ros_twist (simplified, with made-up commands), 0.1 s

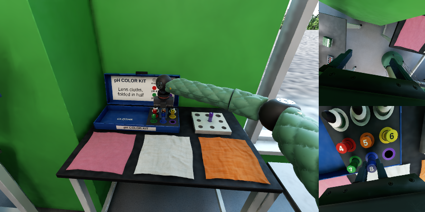R 898 43 893, 0 0 -100, 0 -100 0, 25. L 581 679 1159, 0 0 -100, 0 -100 0, 110. Base. Camera 153 13 1388, 86 6 -50, 8 -100 0

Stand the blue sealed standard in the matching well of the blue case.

right_twist: {linear: {x: 0.001, y: -0.002, z: -0.027}, angular: {x: -0.02, y: 0.01, z: 0.00}}
right_gripper: {position: 0.022}
left_twist: {linear: {x: 0.000, y: 0.000, z: 0.000}, angular: {x: 0.00, y: 0.00, z: 0.00}}
left_gripper: {position: 0.110}
cmd_vel: {linear: {x: 0.000, y: 0.000}, angular: {z: 0.00}}
